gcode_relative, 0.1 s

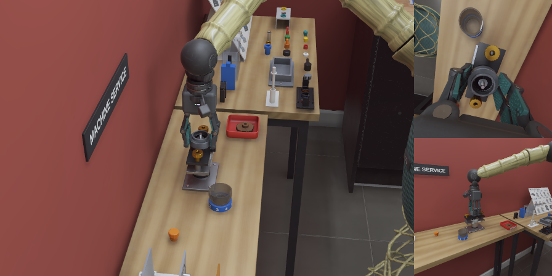R 719 -30 129, 0 -1 -100, 100 -4 0, 56. Camera 585 1256 1002, 8 -83 -56, -100 -9 -1

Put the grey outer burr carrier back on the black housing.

G91 G1 X0.0 Y0.0 Z0.0 A0.0 B0.0 C0.0 S72.0
